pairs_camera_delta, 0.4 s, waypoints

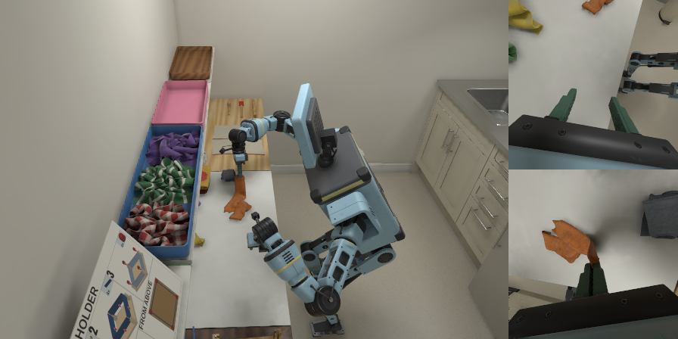R -74 28 1946, 5 94 33, -16 -32 93, 3. L 23 305 1480, -7 45 89, 99 -7 11, 60. Base. Camera 1348, 2 -78 -62

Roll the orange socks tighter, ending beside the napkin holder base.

R: position x=-4 y=+10 z=+28 rotation rx=-1.6 ry=+0.2 rz=-0.3 grip=+2 | L: position x=+0 y=+0 z=+0 | base forward=+0 left=+0 turn_left=+0.0
